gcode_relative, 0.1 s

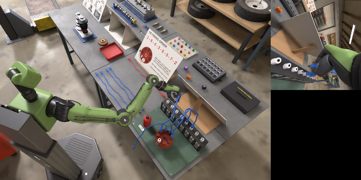R 416 -750 1055, -38 -50 -78, 60 -77 21, 3, tips 15 33 124, 16 57 125, 7 45 63, -10 43 56. Base. Camera -312 -733 2113, 55 20 -81, 34 -94 0

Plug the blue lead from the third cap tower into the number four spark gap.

G91 G1 X-8.2 Y-15.8 Z-12.3 A0.4 B1.9 C0.5 S0.0
